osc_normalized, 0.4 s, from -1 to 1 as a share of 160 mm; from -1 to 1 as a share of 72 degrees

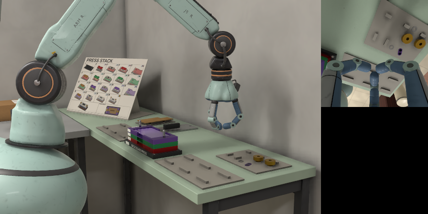R 326 -351 96, 2 0 -100, -48 -88 -1, 10, tips 0 -16 130, 10 6 129, -10 6 129. Base. Camera -693 -953 374, 76 62 -17, 63 -78 -2

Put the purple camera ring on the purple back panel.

[0.011, -0.348, -0.224, 0.011, 0.007, -0.316, 0.71, 0.000, -0.010, 0.013, 0.027, 0.014, 0.014, -0.027, 0.014, 0.014, 0.000, 0.000, 0.000]
